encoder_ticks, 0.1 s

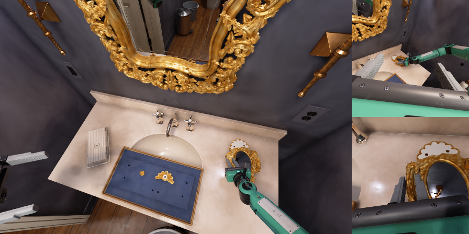R joints 19 66 -60 88 -20 -19 -81, 586 -512 49, 80 -1 -59, -2 -100 -1, 20. L joints 44 26 -14 127 -89 75 -1, 480 63 594, 17 -96 -22, -97 -20 14, 110. Torso joints 923. Camera 381 -262 947, 50 1 -86, -12 -99 -8
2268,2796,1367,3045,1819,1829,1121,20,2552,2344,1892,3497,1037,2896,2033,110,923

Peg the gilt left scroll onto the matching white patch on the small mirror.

2272,2783,1360,3025,1825,1833,1118,0,2552,2343,1891,3495,1036,2896,2032,110,923
